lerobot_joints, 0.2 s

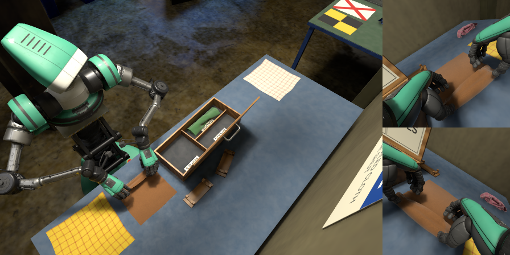R joints 65 50 -70 117 44 -62 62, 508 -77 881, -1 22 -97, 98 17 3, 40, tips 15 19 124, 21 74 125, 4 75 125, -12 75 122, -27 77 109. L joints 55 43 -58 115 39 -69 57, 509 58 881, -1 -22 -98, -98 17 -3, 40, tips 15 -19 124, 21 -74 125, 4 -74 125, -12 -75 122, -27 -77 109. Torso joints 237. Base. Camera 1047 -174 2069, -39 41 -82, 70 71 2
{"right_j1.pos": 65.4, "right_j2.pos": 50.4, "right_j3.pos": -69.8, "right_j4.pos": 116.5, "right_j5.pos": 43.7, "right_j6.pos": -61.8, "right_j7.pos": 61.8, "right_grip.pos": 42, "right_thumb_x.pos": 14.9, "right_thumb_y.pos": 19.2, "right_thumb_z.pos": 124.1, "right_index_x.pos": 21.1, "right_index_y.pos": 74.5, "right_index_z.pos": 125.5, "right_middle_x.pos": 3.9, "right_middle_y.pos": 74.5, "right_middle_z.pos": 125.1, "right_ring_x.pos": -12.4, "right_ring_y.pos": 74.8, "right_ring_z.pos": 121.6, "right_little_x.pos": -27.4, "right_little_y.pos": 77.0, "right_little_z.pos": 109.5, "left_j1.pos": 55.3, "left_j2.pos": 43.2, "left_j3.pos": -58.3, "left_j4.pos": 115.1, "left_j5.pos": 39.5, "left_j6.pos": -68.7, "left_j7.pos": 56.6, "left_grip.pos": 42, "left_thumb_x.pos": 15.2, "left_thumb_y.pos": -19.2, "left_thumb_z.pos": 123.8, "left_index_x.pos": 21.2, "left_index_y.pos": -74.5, "left_index_z.pos": 125.1, "left_middle_x.pos": 4.2, "left_middle_y.pos": -73.9, "left_middle_z.pos": 124.9, "left_ring_x.pos": -12.3, "left_ring_y.pos": -75.0, "left_ring_z.pos": 121.7, "left_little_x.pos": -27.2, "left_little_y.pos": -76.7, "left_little_z.pos": 109.5, "t1.pos": 236.6, "forward.pos": 0.0, "left.pos": 0.0, "turn_left.pos": 0.0}

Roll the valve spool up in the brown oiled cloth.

{"right_j1.pos": 61.4, "right_j2.pos": 53.1, "right_j3.pos": -70.4, "right_j4.pos": 122.0, "right_j5.pos": 32.2, "right_j6.pos": -58.9, "right_j7.pos": 67.2, "right_grip.pos": 42, "right_thumb_x.pos": 15.1, "right_thumb_y.pos": 18.9, "right_thumb_z.pos": 124.1, "right_index_x.pos": 21.1, "right_index_y.pos": 74.1, "right_index_z.pos": 124.9, "right_middle_x.pos": 4.0, "right_middle_y.pos": 74.6, "right_middle_z.pos": 125.1, "right_ring_x.pos": -12.3, "right_ring_y.pos": 74.9, "right_ring_z.pos": 121.6, "right_little_x.pos": -27.5, "right_little_y.pos": 77.2, "right_little_z.pos": 109.5, "left_j1.pos": 51.1, "left_j2.pos": 46.1, "left_j3.pos": -59.1, "left_j4.pos": 120.5, "left_j5.pos": 29.6, "left_j6.pos": -64.7, "left_j7.pos": 60.6, "left_grip.pos": 42, "left_thumb_x.pos": 15.3, "left_thumb_y.pos": -19.0, "left_thumb_z.pos": 123.9, "left_index_x.pos": 21.2, "left_index_y.pos": -74.7, "left_index_z.pos": 125.2, "left_middle_x.pos": 4.2, "left_middle_y.pos": -74.1, "left_middle_z.pos": 124.9, "left_ring_x.pos": -12.3, "left_ring_y.pos": -74.6, "left_ring_z.pos": 121.7, "left_little_x.pos": -27.3, "left_little_y.pos": -76.9, "left_little_z.pos": 109.5, "t1.pos": 236.6, "forward.pos": 0.0, "left.pos": -0.1, "turn_left.pos": 0.0}
